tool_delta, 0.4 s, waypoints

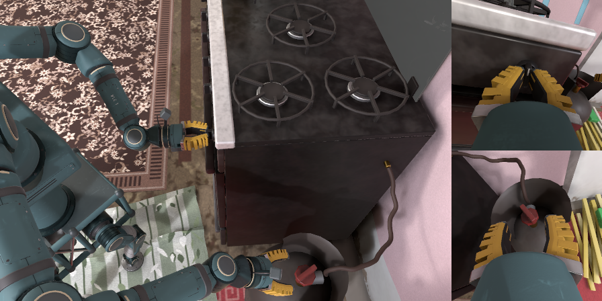R 134 865 219, 82 55 14, 7 14 -99, 54. L -69 789 589, 100 0 6, 6 -3 -100, 8. Camera 1551, -1 83 56, 100 1 0

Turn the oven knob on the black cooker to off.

R500500501500500500499 L499500501500500496529
